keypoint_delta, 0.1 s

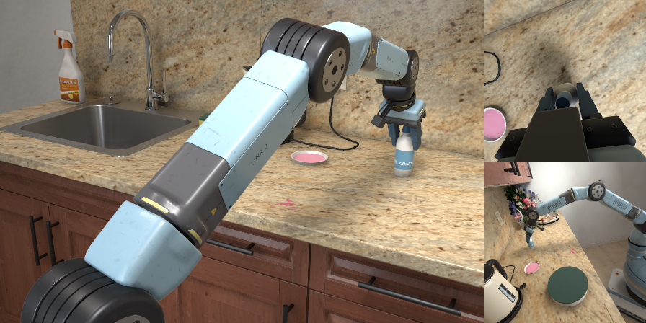R 409 428 1331, 28 89 35, 78 0 -63, 44. Camera 1425, 0 34 94, 100 0 0

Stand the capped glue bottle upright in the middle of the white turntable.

R498492500504500496496500502
